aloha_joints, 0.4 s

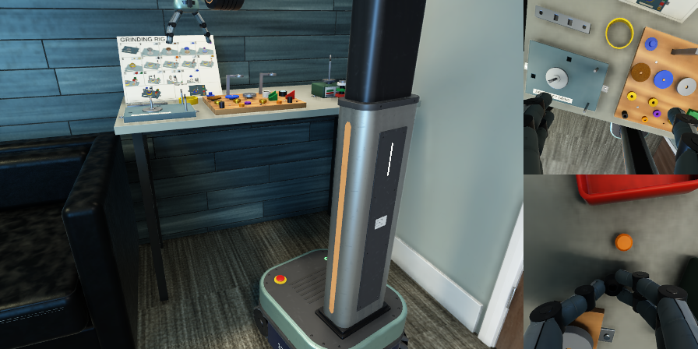R joints 16 31 50 -148 71 68, 441 -523 873, 0 0 -100, -1 100 0, 10, tips 0 -14 145, 12 13 146, -12 14 147. L joints 31 0 84 0 -115 90, 563 239 1105, 0 0 -100, 0 -100 0, 126, tips 0 75 145, 12 -74 147, -12 -74 147. Torso joints 941. Base. Camera -677 709 1124, 78 -49 -39, -53 -85 -1
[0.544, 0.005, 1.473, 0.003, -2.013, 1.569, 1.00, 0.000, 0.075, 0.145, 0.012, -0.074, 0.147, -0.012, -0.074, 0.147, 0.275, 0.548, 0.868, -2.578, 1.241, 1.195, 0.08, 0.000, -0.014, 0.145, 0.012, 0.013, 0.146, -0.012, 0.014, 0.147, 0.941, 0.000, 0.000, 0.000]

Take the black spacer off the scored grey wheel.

[0.544, 0.005, 1.473, 0.004, -2.013, 1.569, 1.00, 0.000, 0.075, 0.145, 0.012, -0.074, 0.147, -0.012, -0.074, 0.147, 0.286, 0.542, 0.842, -2.585, 1.226, 1.187, 0.10, 0.000, -0.016, 0.145, 0.012, 0.015, 0.146, -0.012, 0.015, 0.147, 0.941, 0.000, 0.000, 0.000]
